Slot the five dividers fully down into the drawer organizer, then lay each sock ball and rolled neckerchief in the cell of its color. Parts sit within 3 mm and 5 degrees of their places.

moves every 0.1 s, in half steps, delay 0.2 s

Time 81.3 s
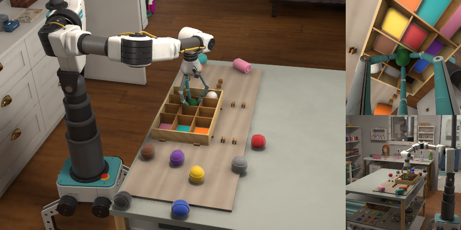C534 R510774680500600500403500524043t500473698i525514699m476514699e464675608

R490442455500504500500t500500501
R485448420500508500500t500500501i500501500e447474435
R479464392500510500500t500500501
R476482380500510500500
R475492375500512500500t500499500
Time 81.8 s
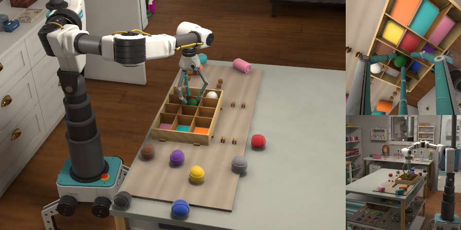C534 R508764671500600500404500526048t500470699i527515699m474515699e459671602

R475496375500512500500
R473498375500512500500m499501500
R473498373500512502500
R475498373498512502500e415510442
R477498376498512500500e414510446
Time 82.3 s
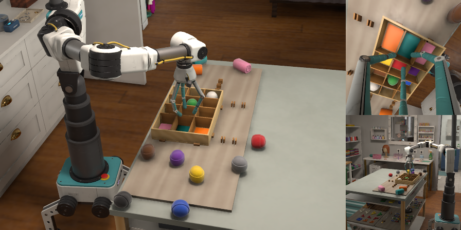C534 R504763646501600501406500534049t500469699i527516699m474515699e442672584

R475498375498512500500e416514453
R475498375500512500500e415518457
R475498375500512500500e421520463
R476502380498512500500e428518470
R478510388498510500500
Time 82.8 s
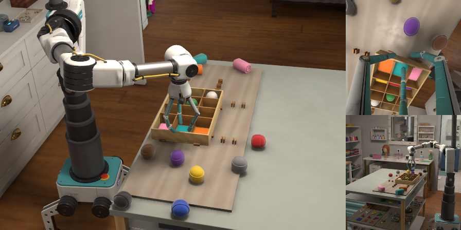C534 R498763619500600501409500542049t500469699i527516699m473515699e423675573

R482520410498508500500
R487530439498506500500
R493528467
R495518488
hold
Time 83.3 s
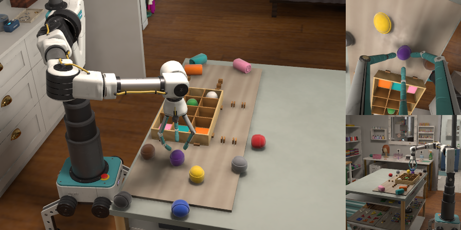C534 R494767595500600500413500549049t500469699i527516699m473515699e411679568

hold
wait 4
R500496504
hold
hold
hold
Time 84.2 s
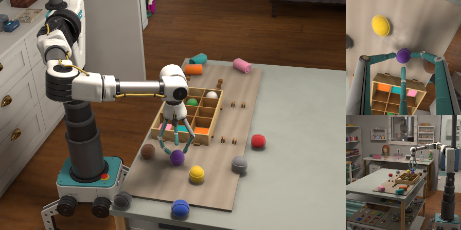C534 R494769594500600500413500549049t500469699i527516699m473515699e410680568

R496508504
R496520504
R496528504
R498528504
R498520504
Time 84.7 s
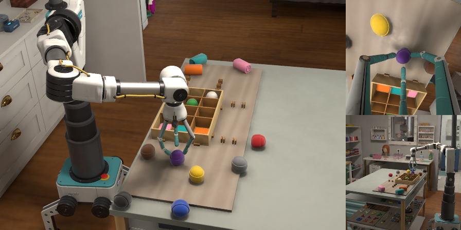C534 R494772595500600500413500549049t500469699i527516699m473515699e410680568

hold
R498500502500500500500
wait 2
Rt500504500i496498500m503498500
hold
Rt500504500
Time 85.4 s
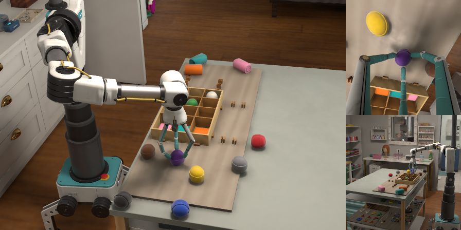C534 R494775595500600500413500549049t500469699i527516699m473515699e411681568

Rt500504500i497498500m503498500
Rt500499500i496498500
Rt500501500i500499500m500500501
Rt500505499i495497499m505497499
Rt500510498i489494497m511494497
Rt500511497i486492496m514492496
hold
Ri487492496
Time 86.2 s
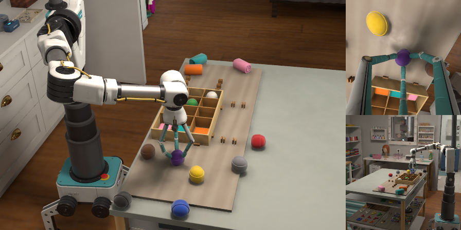C534 R494775595500600500413500549040t500475699i523513699m477513699e411681568

R498494502
R498492502
R498488502
R498478502
R498464504
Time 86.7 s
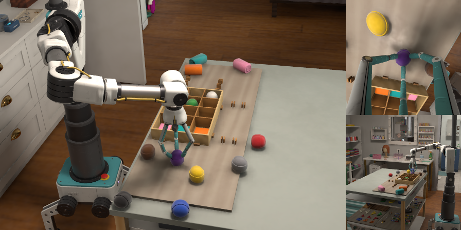C534 R494775595500600500413500549037t500476699i522513699m478513699e411681568

R497440508
R496414518
R494410544500496502500e502474504
R491430580500492502500e517472508
R489458607500488502500t500508498i487493496m513494496e533476513
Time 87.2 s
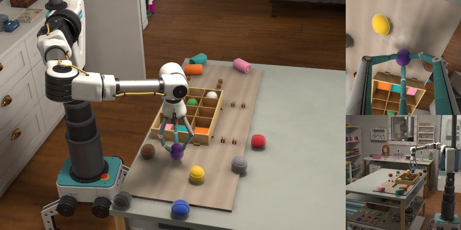C534 R494766595500600500413500549037t500476699i522513699m478512699e409679567

R487480625500486500500e541482516
R487490629500486500500e550484520
R487496631500486500500e554482523
R487498631502486500500
R487498631502486500500
